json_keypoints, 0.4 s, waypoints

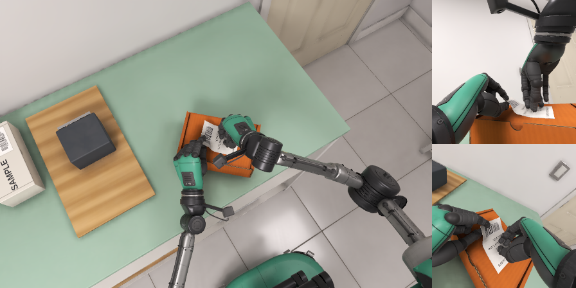R 610 7 99, 14 14 -98, 98 -13 12, 4, tips 15 37 124, 20 56 125, 4 56 124, -13 57 121, -28 60 109. L 625 67 112, 71 -63 -33, -51 -14 -85, 0, tips 11 -39 124, 18 -54 125, 6 -45 63, -10 -43 56, -22 -42 51. Base. Camera 327 197 962, 30 -17 -94, -44 -90 2
{"right": {"points": [593.3, -9.5, 216.8, 597.6, 9.0, 97.6, 621.6, 5.7, 100.5], "thumb": [14.8, 36.8, 123.6], "index": [20.4, 56.1, 125.5], "middle": [4.3, 56.5, 124.5], "ring": [-12.8, 57.0, 121.2], "little": [-27.6, 59.8, 109.4]}, "left": {"points": [540.2, 142.5, 151.2, 620.1, 65.9, 103.8, 630.3, 68.6, 120.7], "thumb": [11.5, -38.9, 124.1], "index": [18.0, -53.5, 124.7], "middle": [6.1, -44.8, 62.7], "ring": [-10.1, -42.7, 55.6], "little": [-22.1, -42.1, 51.0]}, "base": [0.0, 0.0, 0.000]}

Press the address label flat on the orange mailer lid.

{"right": {"points": [595.3, -9.4, 205.6, 600.1, 8.1, 86.6, 619.8, 5.4, 88.7], "thumb": [15.8, 44.8, 121.1], "index": [20.5, 51.8, 123.5], "middle": [4.3, 56.3, 124.9], "ring": [-12.8, 57.0, 121.3], "little": [-27.7, 59.8, 109.4]}, "left": {"points": [548.7, 159.8, 152.6, 625.7, 82.4, 100.5, 641.4, 86.6, 126.4], "thumb": [15.7, -28.0, 124.0], "index": [16.1, -63.7, 125.6], "middle": [6.1, -43.7, 69.1], "ring": [-10.1, -41.6, 60.7], "little": [-21.7, -40.2, 56.5]}, "base": [0.0, -0.1, 0.000]}
